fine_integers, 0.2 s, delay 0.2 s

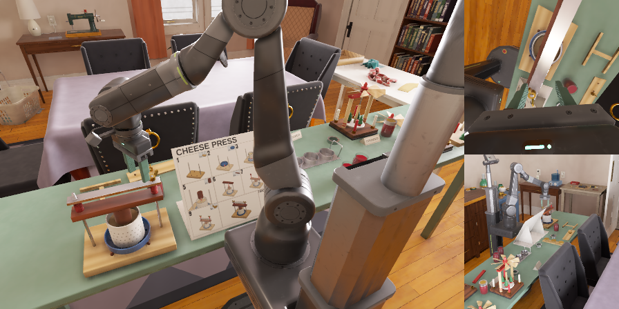R 316 320 255, 0 0 -100, 90 43 0, 56. Base. Camera -339 343 731, 75 -35 -56, -42 -91 1
31639,32043,25488,16807,26508,-50,5587,0,0,0

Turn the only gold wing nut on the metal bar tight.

34742,31745,25409,13126,28535,56,5568,-13,-7,0
